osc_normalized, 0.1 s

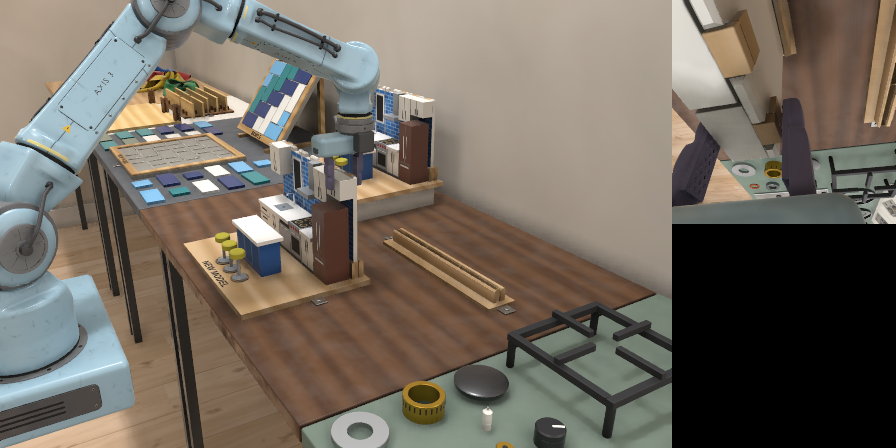R 643 58 201, -2 0 -100, 100 0 -2, 45. Base. Camera 88 -906 568, 44 82 -38, 88 -48 -2

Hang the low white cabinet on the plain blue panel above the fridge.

[-0.006, -0.001, 0.001, 0.004, -0.016, 0.000, -0.26, 0.000, 0.000, 0.000]
